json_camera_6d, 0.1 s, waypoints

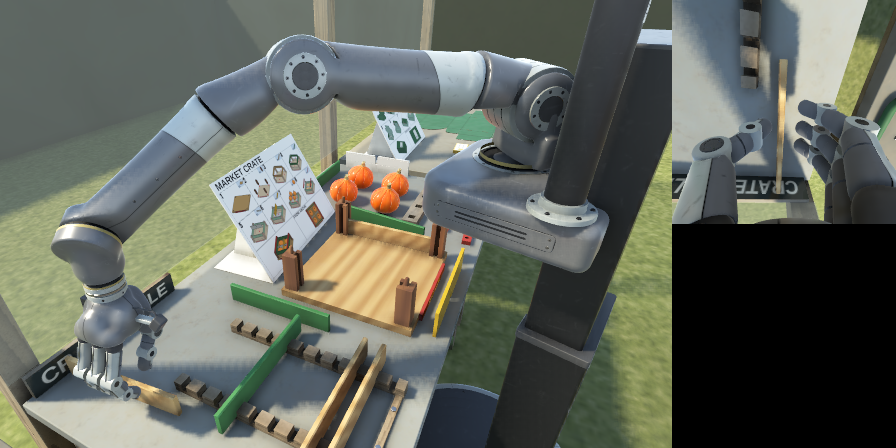R -370 267 735, -1 89 45, -37 42 -83, 32, tips 0 -29 176, 30 27 178, 0 26 178, -30 26 178. Base. Camera 677, -2 -86 -51
{"arm": {"position": [-0.370, 0.267, 0.735], "rotation": [0.930, 0.169, -0.326, -0.367, 0.415, -0.833], "gripper": 0.032, "thumb": [0.000, -0.029, 0.176], "index": [0.030, 0.027, 0.178], "middle": [0.000, 0.026, 0.178], "ring": [-0.030, 0.026, 0.178]}, "base": [0.000, 0.000, 0.000]}

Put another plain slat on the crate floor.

{"arm": {"position": [-0.369, 0.272, 0.740], "rotation": [0.930, 0.169, -0.326, -0.367, 0.415, -0.832], "gripper": 0.027, "thumb": [0.000, -0.024, 0.176], "index": [0.030, 0.023, 0.178], "middle": [0.000, 0.022, 0.178], "ring": [-0.030, 0.021, 0.178]}, "base": [0.000, 0.000, 0.000]}
